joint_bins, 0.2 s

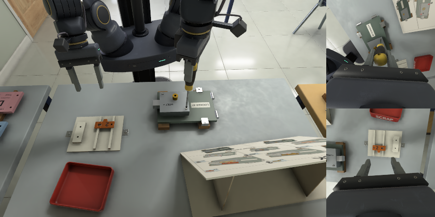R joints 38 4 46 118 140 -45 35, 430 -246 162, 38 -5 -93, -12 -99 0, 60. L joints -17 42 19 61 -31 90 -96, 534 46 232, 2 2 -100, 75 -66 0, 33. Torso joints 422. Base. Camera 870 -126 582, -56 15 -82, 28 96 -2

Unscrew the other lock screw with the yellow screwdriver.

128 128 128 128 128 128 128 140 119 129 111 124 139 128 212 55 128 128 128 128
